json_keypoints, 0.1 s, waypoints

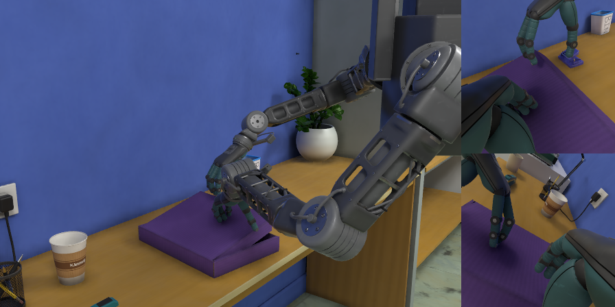R 450 -365 885, 3 9 -100, 77 63 8, 62, tips 15 8 125, 21 85 126, 4 86 125, -12 86 121. L 409 -208 850, -29 -29 -91, -67 75 -3, 96, tips 15 12 123, 21 -106 124, 4 -106 125, -13 -107 121. Base. Camera 368 1159 1374, 5 -97 -24, -100 -5 -1
{"right": {"points": [446.0, -375.0, 1004.8, 418.1, -390.9, 882.0, 481.5, -338.7, 888.5], "thumb": [15.2, 8.1, 124.8], "index": [20.7, 85.4, 125.6], "middle": [3.9, 85.6, 125.1], "ring": [-12.3, 86.3, 121.2]}, "left": {"points": [443.4, -173.1, 959.3, 370.6, -165.0, 848.0, 447.8, -251.5, 851.6], "thumb": [15.1, 12.4, 123.0], "index": [21.1, -106.0, 124.1], "middle": [3.8, -106.0, 125.1], "ring": [-12.9, -107.0, 121.1]}, "base": [0.0, 0.0, 0.000]}

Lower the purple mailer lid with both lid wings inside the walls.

{"right": {"points": [426.9, -370.0, 997.9, 409.5, -387.0, 873.4, 466.6, -329.1, 884.6], "thumb": [15.3, 7.8, 124.8], "index": [21.0, 84.7, 125.6], "middle": [3.9, 85.1, 125.3], "ring": [-12.3, 86.9, 121.2]}, "left": {"points": [442.1, -172.2, 957.8, 369.4, -164.5, 846.4, 446.9, -250.7, 850.2], "thumb": [14.6, 11.8, 122.9], "index": [21.0, -105.8, 124.2], "middle": [4.1, -104.9, 125.7], "ring": [-12.8, -106.6, 121.4]}, "base": [-0.3, -0.5, 0.000]}
